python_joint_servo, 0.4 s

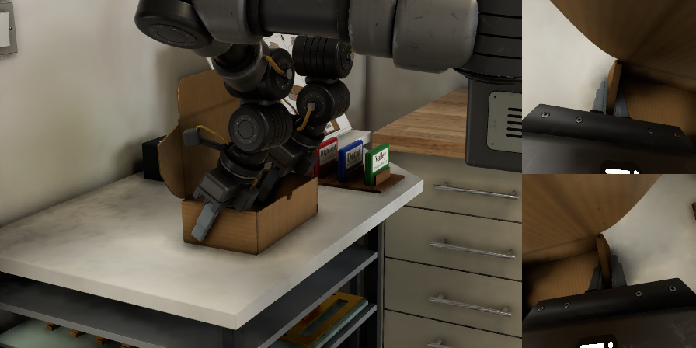R joints 96 6 -121 101 -59 -33 1, 575 -67 939, 55 3 -84, 6 -100 0, 10. L joints 96 14 -123 108 -62 -34 6, 561 142 936, 52 4 -85, 7 -100 -1, 9. Torso joints 802. Camera -227 1183 1403, 52 -81 -28, -84 -54 -3
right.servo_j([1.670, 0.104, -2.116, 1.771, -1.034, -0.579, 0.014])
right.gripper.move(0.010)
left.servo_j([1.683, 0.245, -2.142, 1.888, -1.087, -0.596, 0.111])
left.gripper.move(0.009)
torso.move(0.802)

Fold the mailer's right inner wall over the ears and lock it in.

right.servo_j([1.644, 0.097, -2.132, 1.749, -1.012, -0.607, -0.003])
right.gripper.move(0.005)
left.servo_j([1.665, 0.234, -2.162, 1.886, -1.084, -0.661, 0.124])
left.gripper.move(0.000)
torso.move(0.799)
